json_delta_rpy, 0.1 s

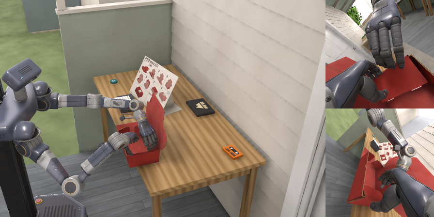R 576 -140 905, 35 21 -91, 9 96 26, 66, tips 15 7 125, 21 87 125, 4 87 125, -13 88 122, -28 89 109. L 665 -101 875, 14 -20 -97, -26 94 -23, 46, tips 15 -16 124, 21 -77 126, 4 -77 125, -12 -77 121, -28 -79 109. Base. Camera 547 -1662 2085, 11 84 -52, 99 -13 0

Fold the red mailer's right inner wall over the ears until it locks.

{"right": {"position": {"x": 4.1, "y": 1.1, "z": -6.1}, "rotation": {"roll": -1.5, "pitch": -0.7, "yaw": 3.2}}, "left": {"grip": 0.32}}
